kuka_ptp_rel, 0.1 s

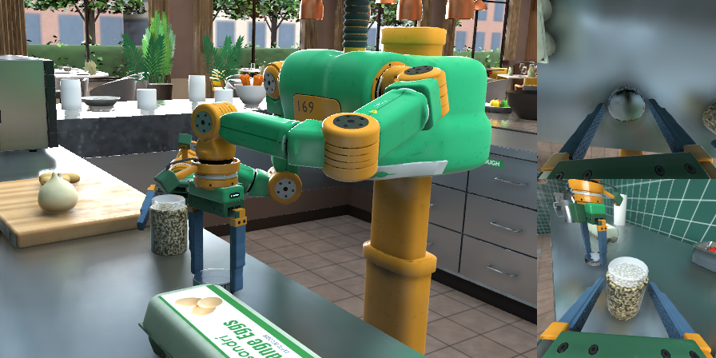R joints -8 1 27 120 -107 87 -65, 364 -106 929, 56 76 -34, 81 -59 1, 80. L joints 74 25 -78 95 -104 97 79, 369 80 902, 0 1 -100, 20 -98 -1, 80. Torso joints 809. Camera 774 835 1241, -53 -82 -22, -84 54 2

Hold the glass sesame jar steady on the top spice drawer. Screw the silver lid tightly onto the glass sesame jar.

R: PTP_REL {A1 0.27, A2 -0.13, A3 -0.44, A4 -0.35, A5 -0.41, A6 -0.30, A7 -0.06}
L: PTP_REL {A1 -0.10, A2 -0.22, A3 -0.13, A4 -0.40, A5 -0.16, A6 -0.21, A7 -0.16}
